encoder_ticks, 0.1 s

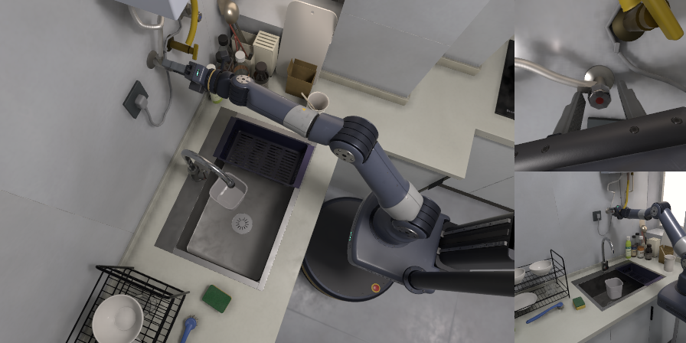R joints 10 55 40 -66 -11 -47, 889 -111 712, 100 0 -1, -1 -38 -92, 47. Torso joints 595. Camera 445 330 1519, 11 -28 -95, -93 -37 0
2166,2678,2503,1302,1919,1509,47,595

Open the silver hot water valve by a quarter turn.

2166,2678,2502,1297,1919,1514,20,595
